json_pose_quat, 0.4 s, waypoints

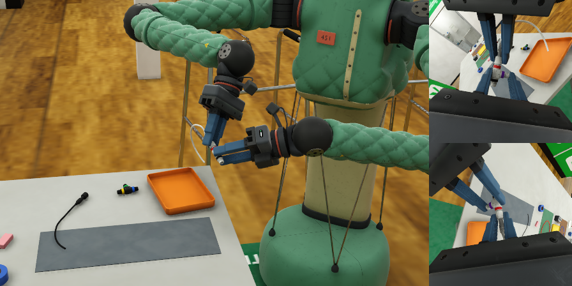R 935 -67 204, 62 0 -79, 76 -29 59, 14. L 948 -32 183, 31 -90 -30, -62 5 -78, 35. Camera 2025 480 785, -81 -40 -43, -45 89 1
{"right": {"position": [0.935, -0.067, 0.204], "rotation": [0.193, 0.758, 0.565, 0.262], "gripper": 0.014}, "left": {"position": [0.948, -0.032, 0.183], "rotation": [0.080, 0.366, -0.720, 0.585], "gripper": 0.035}}

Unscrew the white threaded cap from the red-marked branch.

{"right": {"position": [0.936, -0.067, 0.204], "rotation": [0.452, 0.495, 0.659, 0.341], "gripper": 0.000}, "left": {"position": [0.949, -0.033, 0.183], "rotation": [0.078, 0.367, -0.717, 0.587], "gripper": 0.000}}
